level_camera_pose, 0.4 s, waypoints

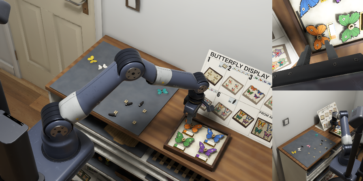R 290 1373 1156, 0 100 0, -53 0 -85, 39. Base. Camera 1443, 2 72 69, 100 -3 0
R573843539500600500447500415039 B500500500

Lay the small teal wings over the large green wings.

R555839572500600500413500450059
